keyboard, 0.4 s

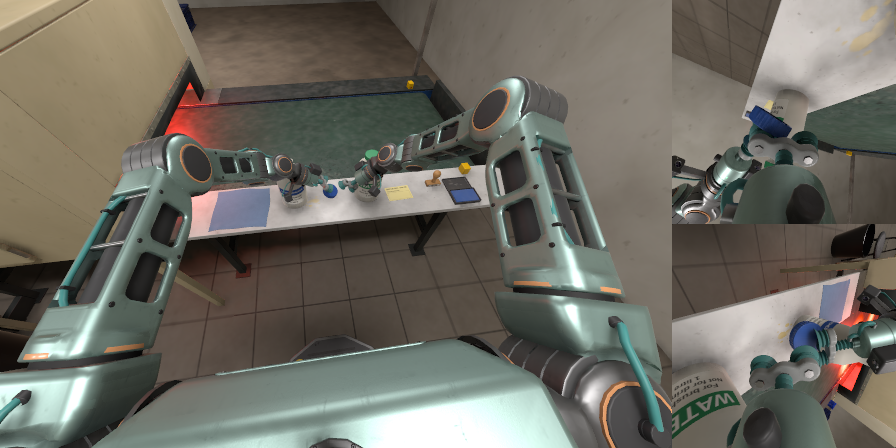R 37 580 540, -66 74 9, -74 -63 -26, 40. L -29 578 552, 73 63 25, -38 6 92, 40. Camera 726, 0 83 55, 100 0 0

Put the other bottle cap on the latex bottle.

L> a1 w1
